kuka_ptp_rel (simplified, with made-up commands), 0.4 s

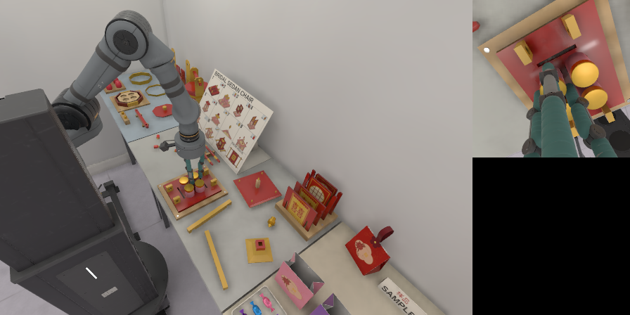R joints 66 54 37 123 -6 23 -50, -37 -416 802, 0 0 -100, -97 -25 0, 33. Torso joints 721. Base. Camera -609 -165 1505, 56 -44 -70, -58 -81 5

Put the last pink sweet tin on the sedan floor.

PTP_REL {A1 0.02, A2 0.07, A3 -0.01, A4 0.09, A5 0.14, A6 -0.14, A7 -0.16}
GRIP(48.5)
